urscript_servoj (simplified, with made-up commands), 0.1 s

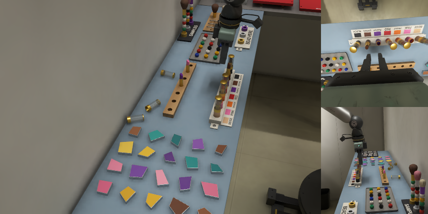R joints -24 39 -29 92 25 52 -15, 613 50 115, 5 3 -100, -3 100 3, 21. Torso joints 494. Base. Camera 501 1000 689, 26 -72 -64, -95 -32 -3
servoj([-0.4240, 0.6880, -0.5000, 1.5982, 0.4331, 0.9092, -0.2589])
rq_move(206)
set_torso([0.494])
set_base([0.000, 0.000, 0.0000])

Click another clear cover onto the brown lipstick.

servoj([-0.4869, 0.7479, -0.5450, 1.5229, 0.5734, 0.8781, 0.1367])
set_base([0.000, 0.000, -0.0001])
